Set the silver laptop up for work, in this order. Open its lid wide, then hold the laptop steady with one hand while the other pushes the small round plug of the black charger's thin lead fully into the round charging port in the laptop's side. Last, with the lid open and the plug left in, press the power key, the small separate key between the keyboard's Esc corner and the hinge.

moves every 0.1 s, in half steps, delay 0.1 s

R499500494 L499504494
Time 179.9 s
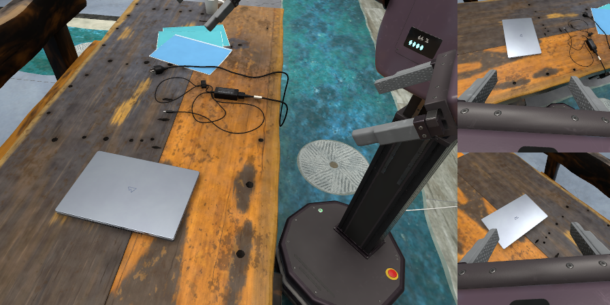C547 R480579426432562461439482578110e565558508 L547571333436565540550496586110e651558269

R499504494 L500508496
R499514494e533522504 L500516496e475508497
R500528496e531538505 L500530496e478522499
R498540496e531550505 L500542496e478534499
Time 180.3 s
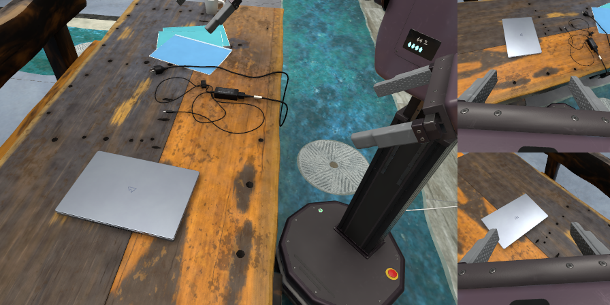C547 R480584427432562461440482578110e565561508 L548575333436566540550496586110e651561269

R497550494e531556505 L500552496e478542499
R499558494e537556504 L500560496e480546498
R499556494e537552504 L500556496e480542498
R500542496e535546504 L500544496e480534498
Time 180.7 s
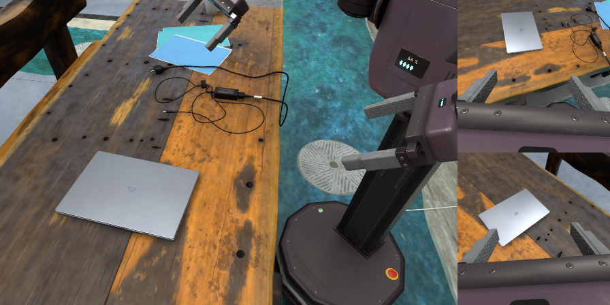C547 R480594426432562461440482578110e566571508 L548586333436566540551496586110e652572269

R499540494e533546504 L500544496e480534498
R499544494e529552503 L500546496e478538499
R499544494e529554503 L497546494e478538499
R499546494e530552503 L497548494e478540499
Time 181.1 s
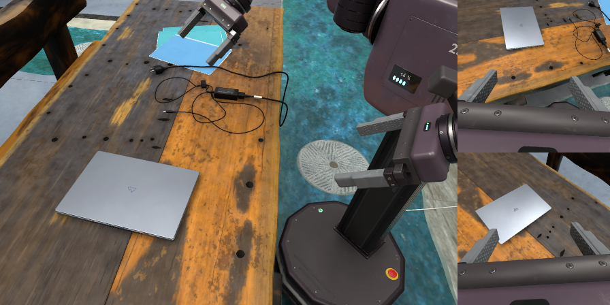C547 R480603426432562461439482578110e566580508 L547595333436566540550496586110e652581269

R500546496e530552503 L500546496e478540499
R500546496e529552503 L500546498e478538499
R500540496e525552503 L500542498e478536499
R497528494e520548502 L500532496e476530499
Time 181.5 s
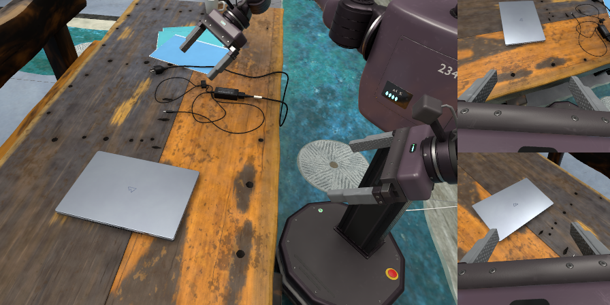C547 R480613426432562461439482578110e566590508 L547604333436566540551496586110e651591269

R497514494e523530503 L499518494e476514499
hold
hold
hold
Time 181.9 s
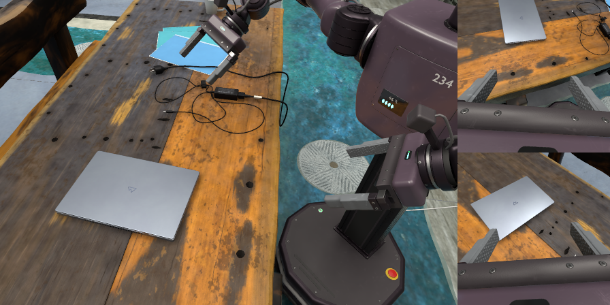C547 R480614426432562461439482578110e566593508 L547606333436566540551496586110e651593269

hold
R497504494 L500504496
R482512484500502500500
R465522474500504498500
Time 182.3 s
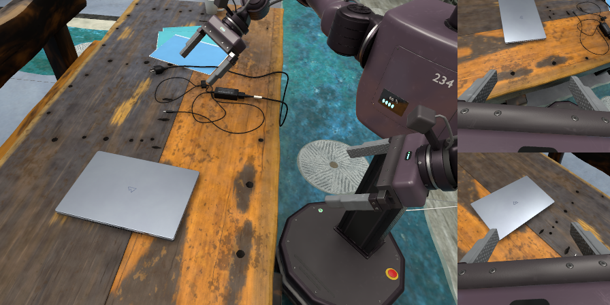C547 R477616425431561461440483578110e564593508 L548606333436566540550496586110e651593269

R447536460498506498500
R434544451498508498500
R428548448498508496500
R427546446496508498500
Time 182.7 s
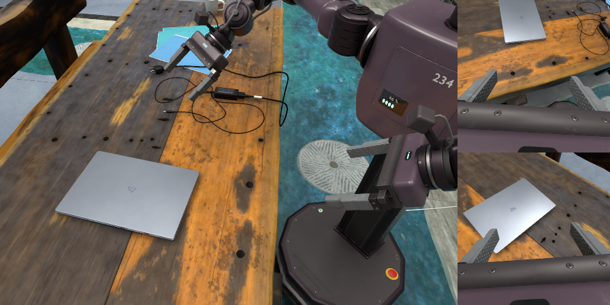C547 R465624416431562463443485581110e547590503 L547606333436566540550496586110e651593269

R428548448496508498500
R426548448496508498500
R425546446496508498500
R425548446496508498500
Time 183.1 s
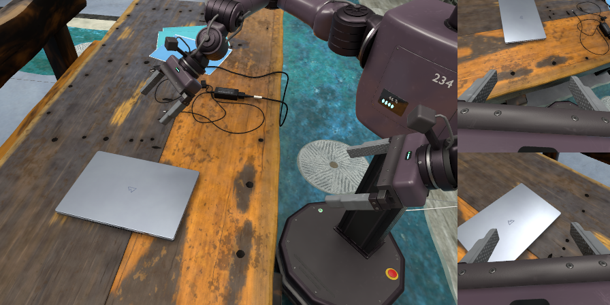C547 R446635404430562466449490585110e531591493 L547606333436566540550496586110e651593269

R426548448496508498500
R426548448496510500500
R425546446496510500500
R425548446496508498500e458512448
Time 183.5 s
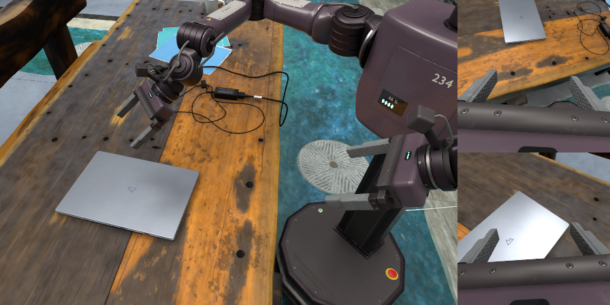C547 R432645394428562468454492589110e518596480 L547606333436566540550496586110e651593269

R426548448496508498500e462508446
R424544448496508500500
R426548448496508500500
R425548446496508498500
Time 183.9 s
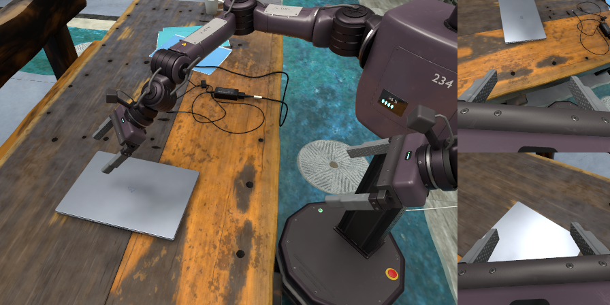C547 R414656382427562471460496592110e508599463 L547606333436566540550496586110e651593269

R426548448496508498500
R426546448496508500500
R430544452496508500500
R436540455496506500500
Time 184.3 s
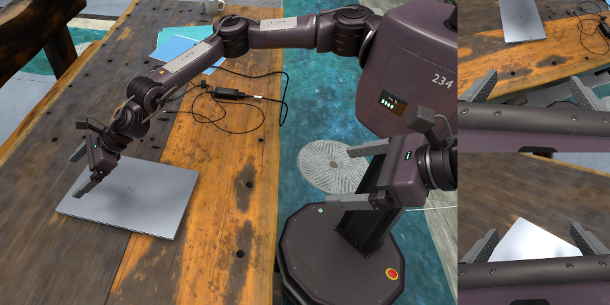C547 R398666371426562474466499594110e503605441 L547606333436566540550496586110e651593269

R454530467496504500500
R471518479498504500500
R485508490
hold
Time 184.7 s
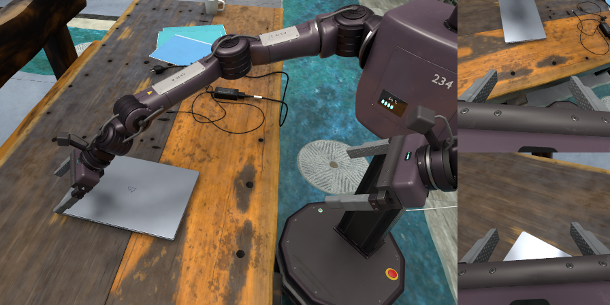C547 R393669368425562475468500595110e504608426 L547606333436566540550496586110e651593269

hold
hold
R500526496
R500548496
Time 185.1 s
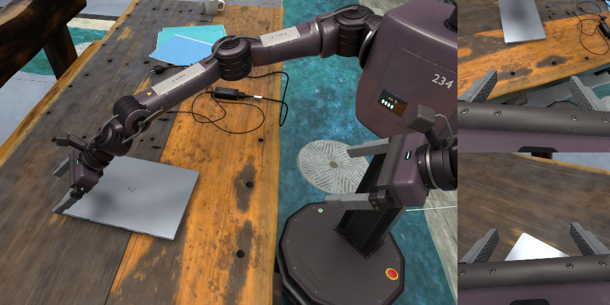C547 R393671368425561475468500595110e504609425 L547606333436566540551496586110e651593269

R502554498
R506544499
R512528503
R523512505
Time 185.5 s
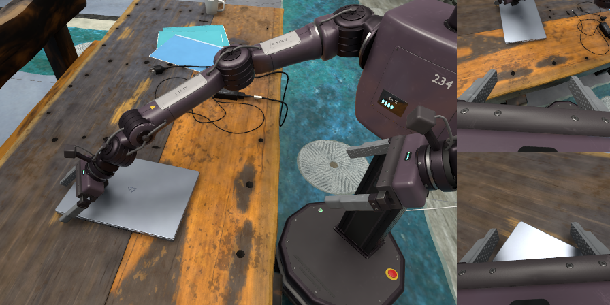C547 R395680368425562475468500595110e505613425 L547606333436566540550496586110e651593269

R539504506
R559506503
R573508502
R579510501
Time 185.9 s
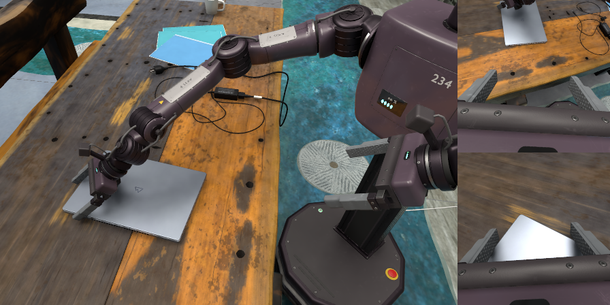C547 R407679370425561475468499595110e505612440 L548606333436566540551496586110e651593269

R575510503
R573510504
R575510503
R577510503
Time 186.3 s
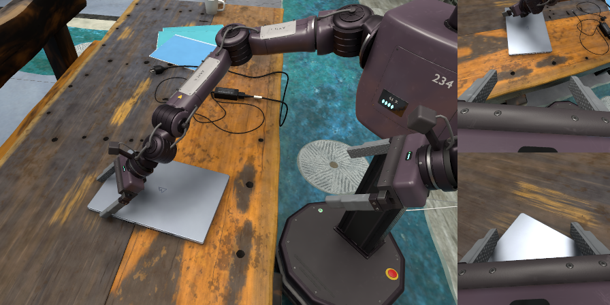C547 R421679372424560475468499595110e507611452 L547606333436566540551496586110e651593269

R581512503
R581514503
R573516502
R558514499
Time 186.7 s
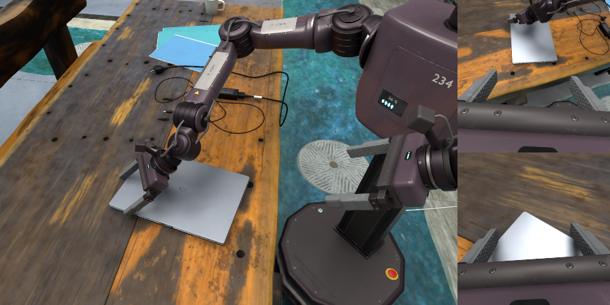C547 R436678373424560475468499595110e509610460 L548606333436566540551496586110e651593269

R532498500
R510478501e505478526
R502458504
R509458507
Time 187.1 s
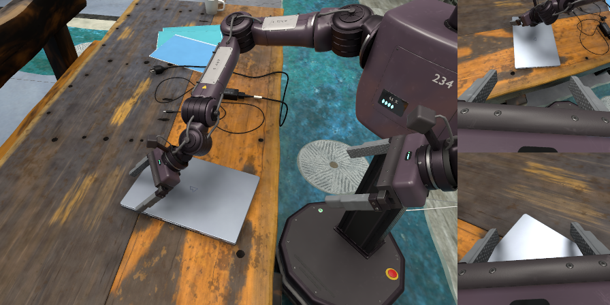C547 R440673374425561475468500595110e509607463 L547606333436566540551496586110e651593269

R507476505
R502494498
R500502496
hold
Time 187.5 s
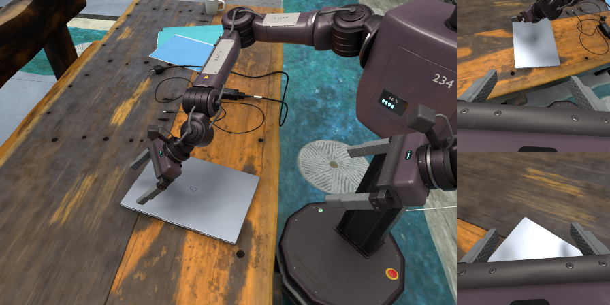C547 R441669375425561475468500595110e510606464 L547606333436566540551496586110e651593269

R502500500498500498500 L498508498500500500482
R523490507487504489500 L491526505502498500500
R546480519476510481500 L481550512502498500460
R564470529465512472500 L472572519502496500460
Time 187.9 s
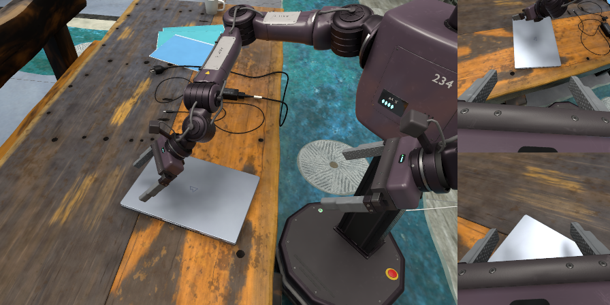C547 R448666378430565469473516595110e512604470 L544613335436565540549495587103e649595269

R576468534458514465500 L467586524502494500460
R581474537455514461500 L467590528500494500460
R579484539453510459500 L467594526498494500460
R575496544453506459500 L465594526498492500462
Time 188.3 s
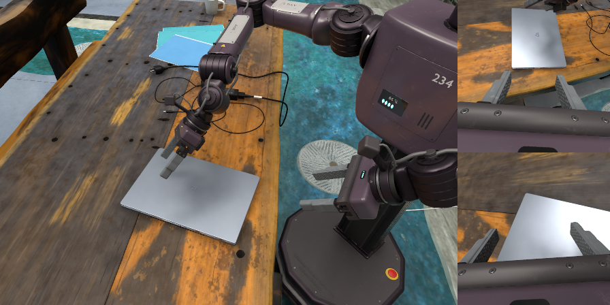C547 R465660388447569451491553584110e524596487 L537633342434566537545496589046e642604270

R572504546453504459500 L465594526498492502465
R570510546453502459500e596446565 L467594526498492502500
R568514547455500459500e588452550 L468594524498490502484
R557512540462498466500e570462534 L467594526498490504500
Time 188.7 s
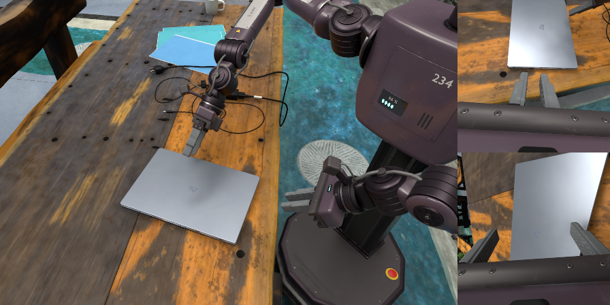C547 R480662399466562430513577562110e541586500 L529653348431565531539498592006e634615273

R542510529471498475500 L465594524498492504494
R520506516484500486500 L462594522498492502500
R504504504495500494500 L460588521498494502500
R500504496 L464568516498496502500
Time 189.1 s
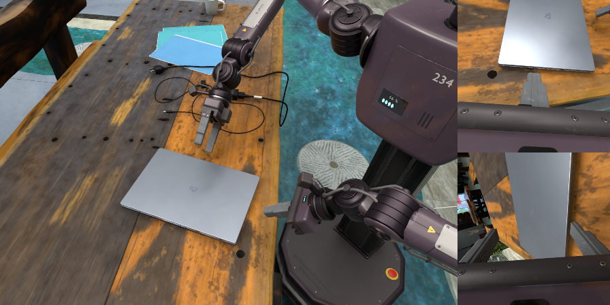C547 R485663402471557423520582554110e547583502 L522670354429565528536499593000e628626279

L469548510
L482526504
hold
hold
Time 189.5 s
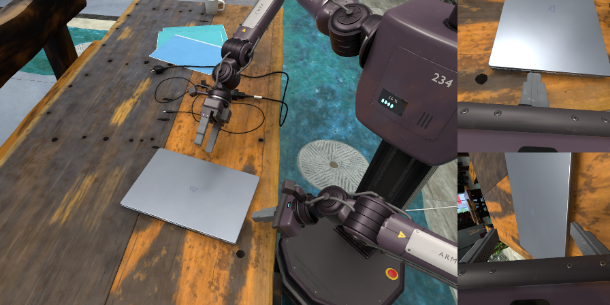C547 R485663402471557423520582554110e547583502 L518676355428564526535500594000e625629282

hold
R500502496
R499502494 L500506496
R499504492
L500506496
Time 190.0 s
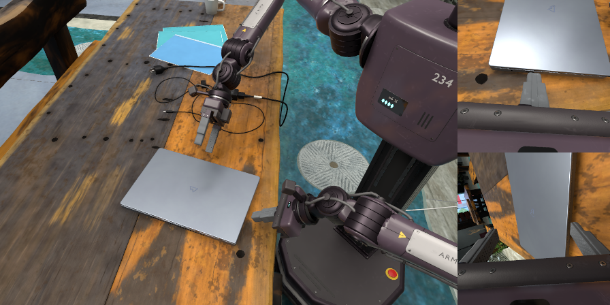C547 R485663402471557423520582554110e546583502 L518676355428564526535500594000e625629281

hold
hold
hold
R497522488
R492540481
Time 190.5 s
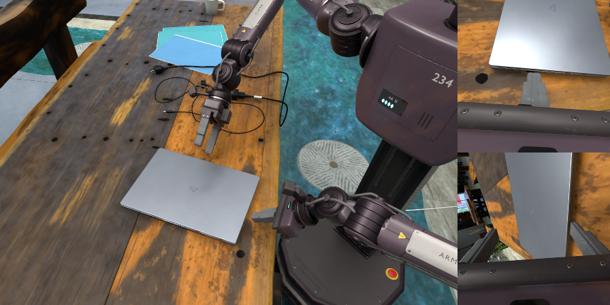C547 R484664402471557423519582554110e545584501 L518676355428564526535500594000e625629281

R489536477 L498504496
R492522479
R494508481
R496500484
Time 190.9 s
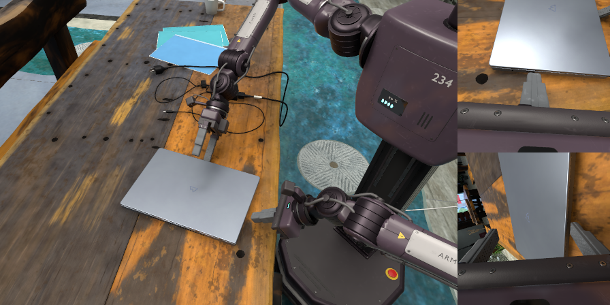C547 R483670397472557423520582554110e539587499 L518676355428564526535500594000e625629282

R497492488
R497488490
R497484490498500500500
R497476490
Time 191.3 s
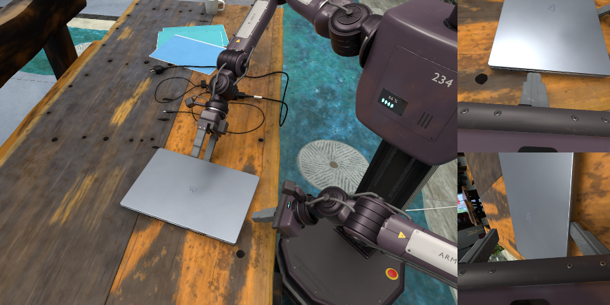C547 R482668396472558424520581555110e540587499 L518676355428564526535500594000e625629281

R499468492
R499464492
R499476492
R499490494
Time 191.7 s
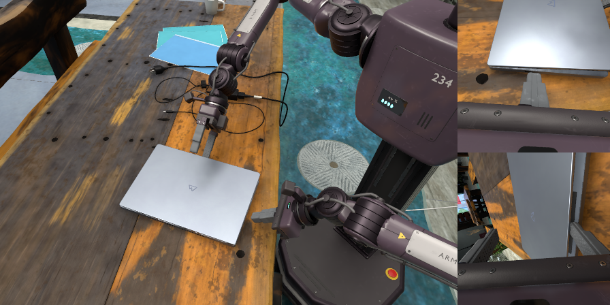C547 R482662396472558423520582554110e542586500 L518676355428564526535500594000e625629281

hold
hold
R504506479
R508508467
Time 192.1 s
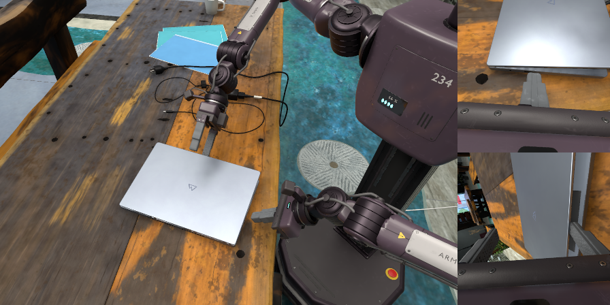C547 R482662395471558423520582554110e541586500 L518676355428564526535500594000e625629281

R516480466
R521446469 L498504498
R520426467 L489502513
R518422462 L477504529
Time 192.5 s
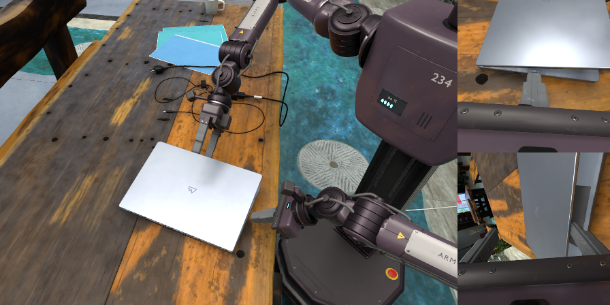C547 R486654389471557423520582554110e542586500 L517676355428564526534500594000e624630282

R507422455498500500500 L469506526
R496426450498502500500 L466508516
R490432447 L478516504
R485438443498502500500 L492522499
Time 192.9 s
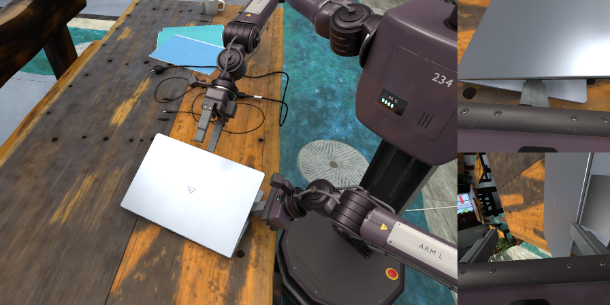C547 R487637380470556423520583553110e537588497 L511677361428564526535500594000e617631286

R481442442498504500500 L498518498
R479450440
R474456434498502500500 L504512496
R469462427
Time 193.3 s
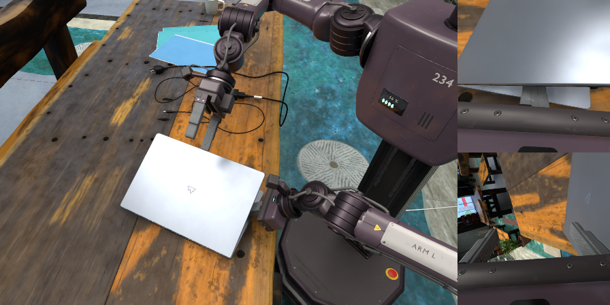C547 R482623366469555423521584551110e524593487 L510678361428564527535500594000e617632286

R469468419498504500500
R468474413498504502500e455504443
R465482405498504502500
R463492402496504500500
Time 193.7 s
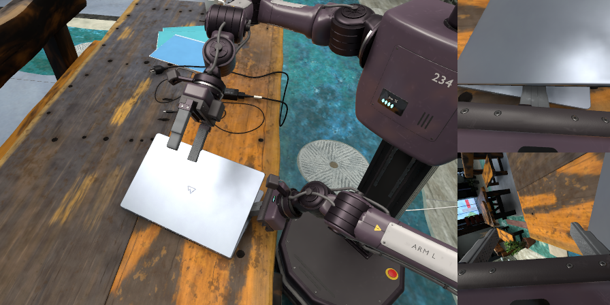C547 R476617350467554423521584550110e511595469 L510678361427563527535500594000e617632286

R462508400
R463518404498504502500
R466526413498504502500
R472530429496504502500
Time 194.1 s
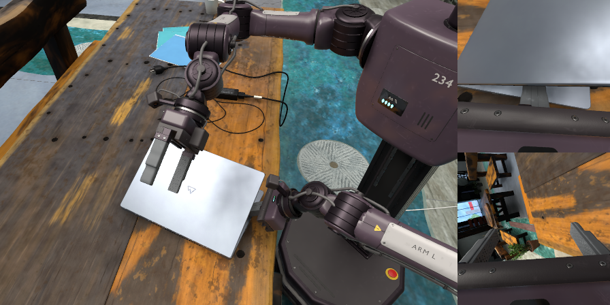C547 R467619327465552422522585548110e504599450 L510678361427563527535500594000e617632286

R475532442e496506478
R478534450e498506480 Le483498506
R481530456498502500500
R486530461
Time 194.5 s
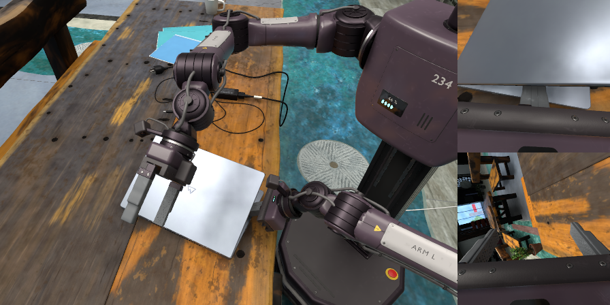C547 R464625317463551422522586546110e503601440 L510678361427563527535500594000e617631286

R491518477
R497508490
hold
hold
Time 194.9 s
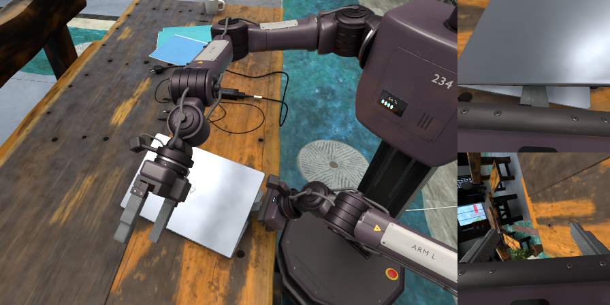C547 R462627313463550422522586545110e503601437 L510678361427563527535500594000e617631286

R510506519502498500500 L502502496
R521508544502496500500 L504492498500502498523
R532508567502492500500 L507490509502506504500
R542508582504490500500 L508496521503510510540
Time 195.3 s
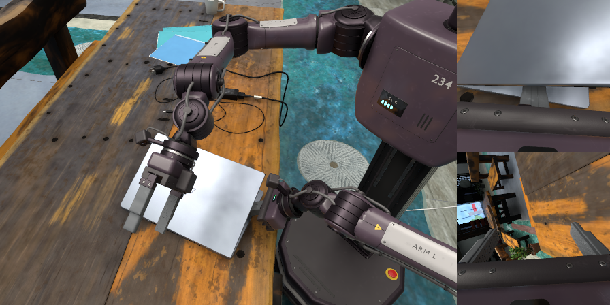C547 R468628325466551421520586547110e504602447 L511677363427562529537500593005e617631285

R544510588504490500500 L509500527505512511540
R546510587504488498500 L509500525505510509538
R546510587504488498500 L506502521503508508500
R544510588504488498500 L506504521
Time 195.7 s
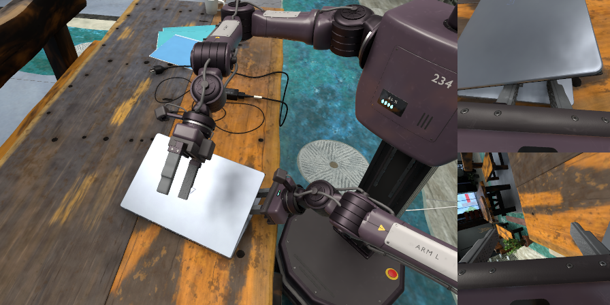C547 R477629343472553420517585550110e511600468 L513676368426557536543500590050e619632286

R544512588504488498500 L507504523502502502500
R546512587502490500500 L505504524
R546512587502490500500 L502508514
R544514588502488498500 L500512502
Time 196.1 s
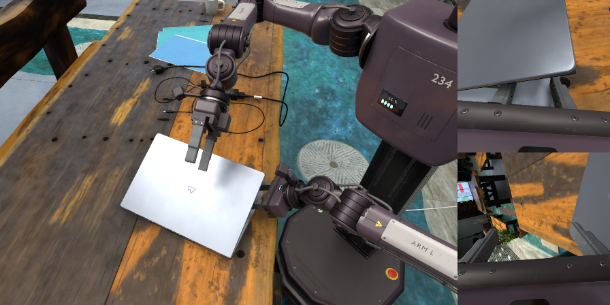C547 R487631363478555419514584553110e524594487 L514677373426556537544500590050e618634287

R544516588502490498500 L500518496
R544520586502492498500e615454571 L500520496
R539528574502494500500 L502516496
R529540559 L501518494
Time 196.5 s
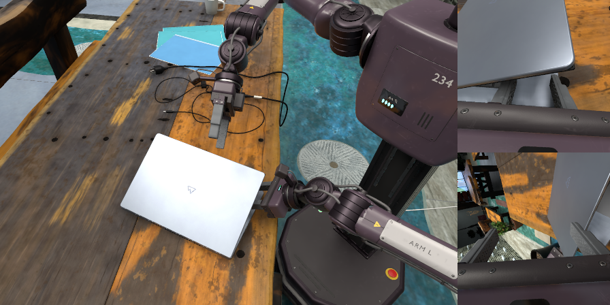C547 R496635383483556419511583555110e544585501 L514678374425555537544500590050e618634288

R514550531
R500548502
R495532493
hold
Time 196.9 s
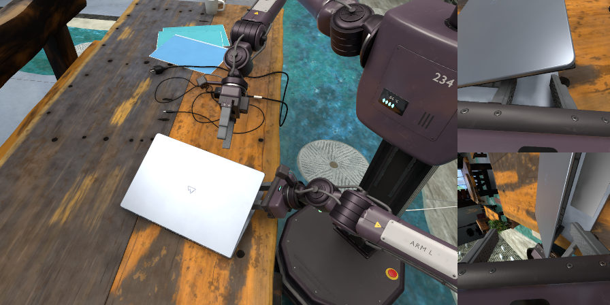C547 R498644387484556419511583555110e547584502 L513678373425554537544500590050e618634288

hold
hold
R489508475
R479514456
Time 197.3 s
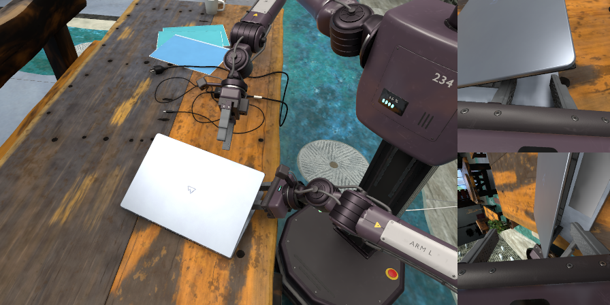C547 R497645384484556419510583555110e545585501 L514678373425554537544500590050e618634288

R474508451
R477496454
R482480464
R484464468500502500500
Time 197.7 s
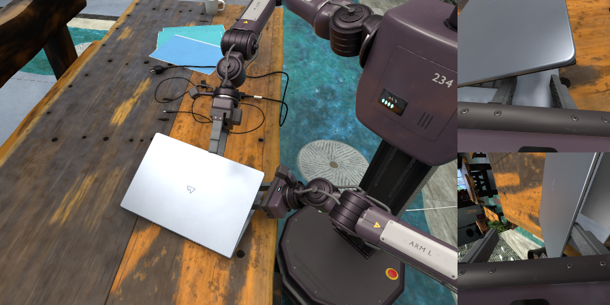C547 R493643377484556419511583555110e536589497 L513678373425554537544500590050e618634288

R482454462498502500500
R479450456498502500500
R474448449
R471444441496502502500
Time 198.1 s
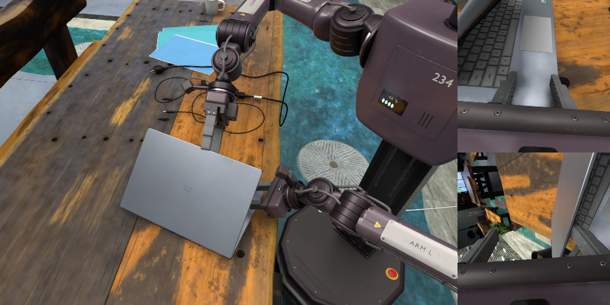C547 R489633369483556419512583555110e529592491 L514678373425554537544500590050e618634288

R468448433
R466452429496502500500
R463460426496504500500
R463466424
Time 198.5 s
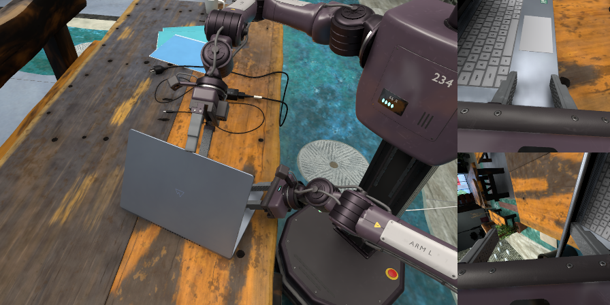C547 R482622355480555419513584553110e517596478 L513678373425554537544500590050e618634288

R461474422498502500500e466500450
R458480418498504500500e470496449
R456490414496504502500
R458502412
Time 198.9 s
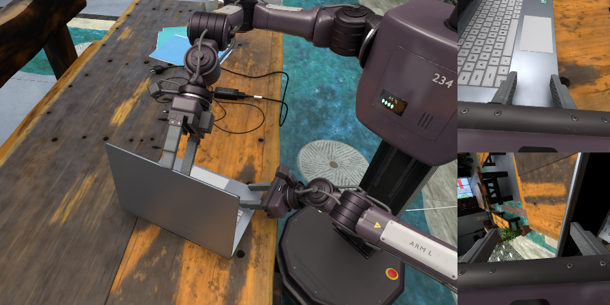C547 R473617336478553418513585552110e507596461 L514678373425554537544500590050e618634288

R456514412498504500500
R458522416498504500500
R464526428498504500500
R469528437
